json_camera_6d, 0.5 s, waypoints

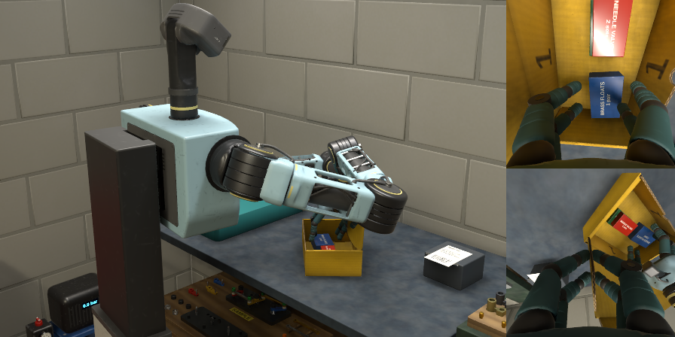R 275 136 1690, 22 81 54, -58 -34 74, 0, tips 19 -7 131, 19 8 131, -19 9 130, -19 -5 130. L 237 196 1899, 4 95 30, -100 5 -1, 67, tips 19 63 132, 19 -20 131, -19 -20 131, -19 50 133. Base. Camera 1669, -1 -95 -30
{"right": {"position": [0.275, 0.136, 1.690], "rotation": [-0.786, 0.478, -0.392, -0.578, -0.341, 0.741], "gripper": 0.000, "thumb": [0.019, -0.007, 0.131], "index": [0.019, 0.008, 0.131], "middle": [-0.019, 0.009, 0.130], "ring": [-0.019, -0.005, 0.130]}, "left": {"position": [0.237, 0.196, 1.899], "rotation": [0.026, 0.295, -0.955, -0.999, 0.047, -0.013], "gripper": 0.067, "thumb": [0.019, 0.063, 0.132], "index": [0.019, -0.020, 0.131], "middle": [-0.019, -0.020, 0.131], "ring": [-0.019, 0.050, 0.133]}, "base": [0.000, 0.000, 0.000]}

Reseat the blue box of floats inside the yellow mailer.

{"right": {"position": [0.275, 0.136, 1.689], "rotation": [-0.787, 0.475, -0.394, -0.578, -0.342, 0.741], "gripper": 0.000, "thumb": [0.019, 0.001, 0.127], "index": [0.019, -0.005, 0.125], "middle": [-0.019, -0.002, 0.125], "ring": [-0.019, 0.003, 0.126]}, "left": {"position": [0.237, 0.226, 1.908], "rotation": [0.025, 0.296, -0.955, -0.999, 0.050, -0.011], "gripper": 0.070, "thumb": [0.019, 0.066, 0.131], "index": [0.019, -0.020, 0.132], "middle": [-0.019, -0.020, 0.131], "ring": [-0.019, 0.053, 0.132]}, "base": [0.000, 0.000, 0.000]}
